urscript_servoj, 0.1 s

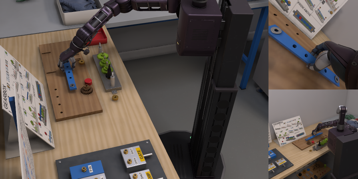R joints 84 20 -110 66 -115 39 -132, 646 -45 51, 0 0 -100, 96 28 0, 27, tips 13 18 104, 20 58 105, 5 58 105, -8 34 51, -18 33 46. Torso joints 705. Base. Camera 362 1374 1131, -3 -76 -65, -100 1 3
servoj([1.4716, 0.3429, -1.9144, 1.1547, -2.0121, 0.6799, -2.2966])
rq_move(169)
set_thumb([0.013, 0.018, 0.104])
set_index([0.020, 0.058, 0.105])
set_middle([0.005, 0.058, 0.105])
set_ring([-0.008, 0.034, 0.051])
set_little([-0.018, 0.033, 0.046])
set_torso([0.705])
set_base([0.000, 0.000, 0.0000])

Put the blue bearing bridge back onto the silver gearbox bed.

servoj([1.5740, 0.4432, -1.9064, 1.3841, -2.0447, 0.7801, -2.1991])
rq_move(216)
set_thumb([0.014, 0.034, 0.100])
set_index([0.019, 0.049, 0.103])
set_middle([0.005, 0.051, 0.102])
set_ring([-0.008, 0.034, 0.050])
set_little([-0.017, 0.033, 0.045])
set_base([0.000, 0.000, -0.0003])
